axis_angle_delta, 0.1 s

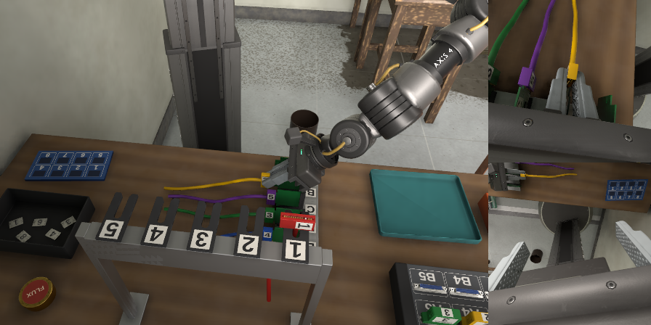R 299 -110 506, 0 0 -100, 0 -100 0, 110. L 394 72 39, -23 -68 -70, -94 33 -1, 9. Camera 882 -88 660, -65 14 -74, 21 98 0

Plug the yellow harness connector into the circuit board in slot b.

right position: 0.0 0.0 0.0
left position: 0.2 -0.1 0.0; gripper: 0.0
